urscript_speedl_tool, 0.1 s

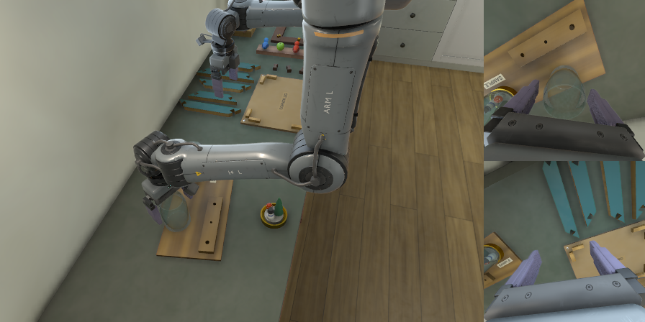R -79 689 945, 0 100 0, 43 0 90, 94. L -210 749 513, 0 100 0, -68 0 -74, 94. Base. Camera 1657, -3 75 66, 100 4 0

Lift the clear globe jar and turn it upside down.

speedl(in_tool([0.000, 0.000, 0.000, 0.00, 0.00, 0.00]), a=5) # right
rq_move(0) # right
speedl(in_tool([0.002, -0.003, 0.021, 0.00, 0.00, 0.00]), a=5) # left
rq_move(0) # left
set_base([0.000, 0.000, 0.00])
